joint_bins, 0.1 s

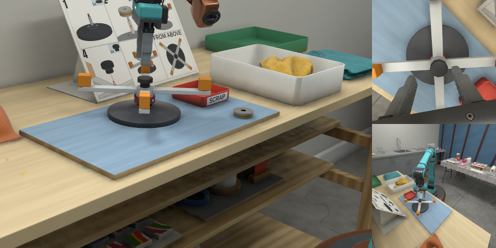R joints -1 3 96 0 77 160, 703 10 154, 4 0 -100, 35 -94 1, 56. Camera 457 1260 466, 11 -93 -34, -99 -13 5

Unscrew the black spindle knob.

128 128 128 128 128 128 129
